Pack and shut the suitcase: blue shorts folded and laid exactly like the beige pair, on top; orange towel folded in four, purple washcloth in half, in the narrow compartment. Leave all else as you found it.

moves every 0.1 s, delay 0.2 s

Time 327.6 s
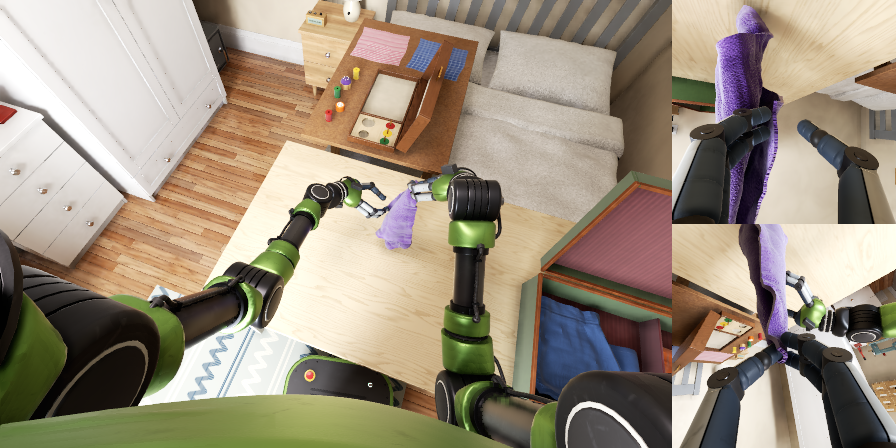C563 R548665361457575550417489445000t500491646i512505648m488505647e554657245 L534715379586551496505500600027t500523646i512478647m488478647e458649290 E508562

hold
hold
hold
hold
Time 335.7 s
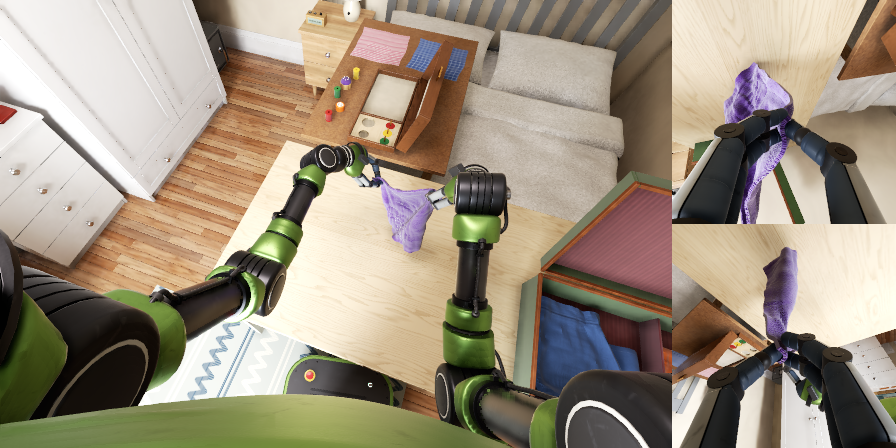C563 R560667355478591535423506436000t500491646i512505648m488505647e554657248 L529698391560580499539472588000t500506646i512496646m488496647e460647295 E508562

R506517503497498493500 L495483509504507512500
R506518504497498492500 L496484509504507512500
R506519505497497492500 L497484508504507512500
R505520506498497492500 L498486508504507512500
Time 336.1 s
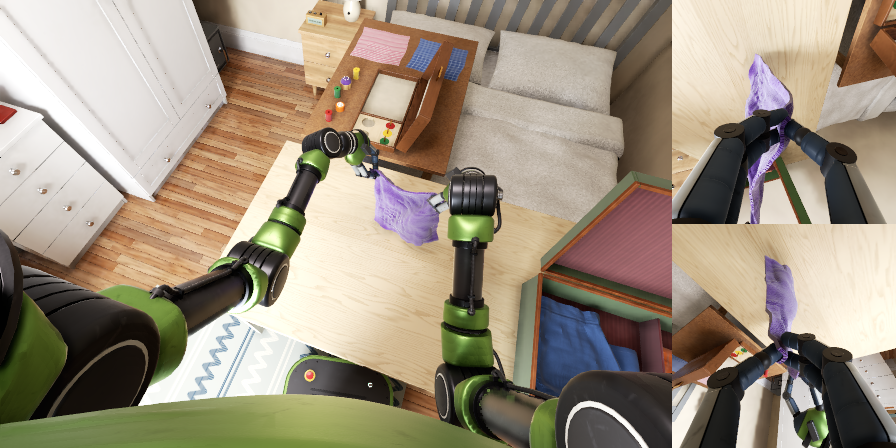C563 R563673356485594532425510434000t500491646i512505648m488505646e554657248 L527693395548587499550473583000t500506646i512496646m488496647e461644299 E508562

R504520507498497493500 L499487508503507512500
R503520507497498492500 L499490507503508511500
R502518507497498493500 L500492506502507510500
R502515507498498494500 L500494505502506509500
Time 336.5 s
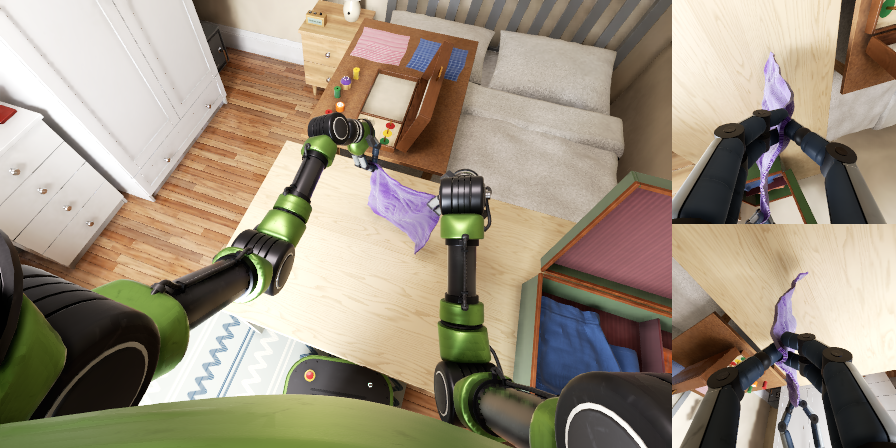C563 R565680359492596528429514431000t500491646i512505648m488505646e554657249 L526689398536593500560477577000t500506646i512496646m488496647e464641303 E508562

R501512505499498496500 L500495504502505507500
R501508504499499497500 L500497503502504506500
hold
R500501500500500499500
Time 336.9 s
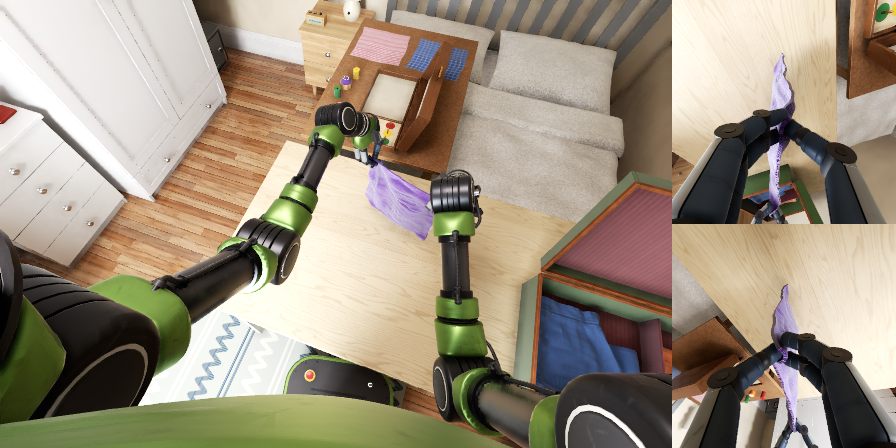C563 R566686361498597525431517429000t500491646i512505648m488505646e554657250 L526687400526596500567482572000t500506646i512496646m488496647e466638307 E508562

hold
hold
hold
hold
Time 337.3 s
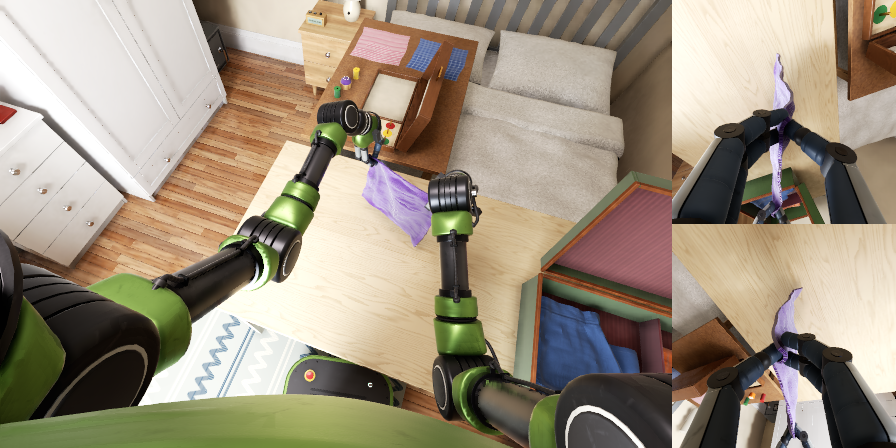C563 R566687362499597525432517429000t500491646i512505648m488505646e554657251 L526687401524597500568483571000t500506646i512496646m488496647e467637308 E508562

hold
hold
hold
hold
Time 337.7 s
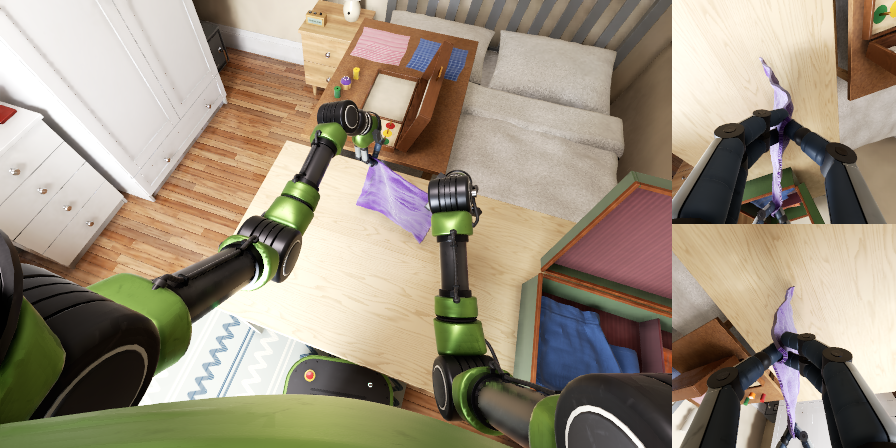C563 R566687362499597525432518429000t500491646i512505648m488505646e554657251 L526687401524597500568483571000t500506646i512496646m488496647e467637308 E508562

hold
hold
hold
hold
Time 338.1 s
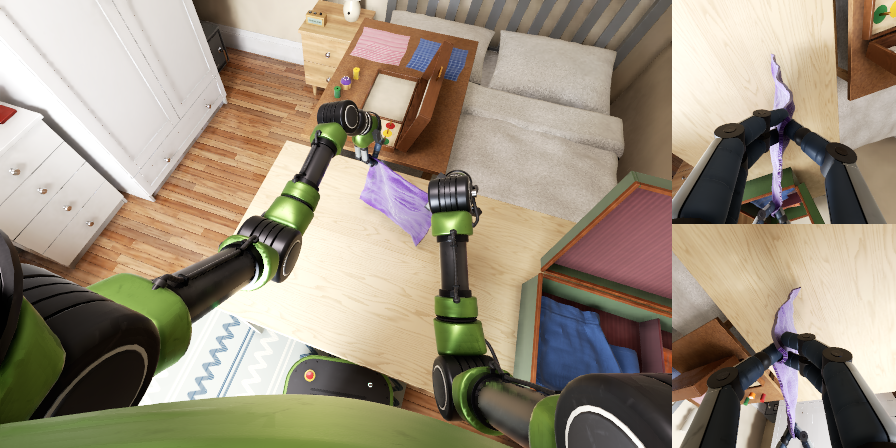C563 R566687362499597525432518429000t500491646i512505648m488505646e554657251 L526687401524597500568483571000t500506646i512496646m488496647e467637308 E508562

hold
hold
hold
hold
